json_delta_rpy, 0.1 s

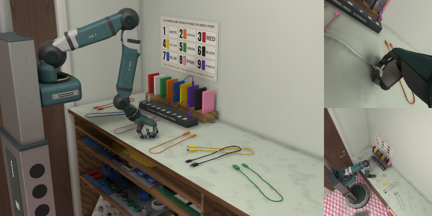R 435 -134 -4, 5 3 -100, 90 -44 3, 0, tips 18 37 106, 19 55 108, 6 44 67. Base. Camera -550 -1573 732, 56 76 -32, 80 -60 -1

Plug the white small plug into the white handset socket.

{"arm": {"position": {"x": 0.0, "y": 0.0, "z": 1.8}}}
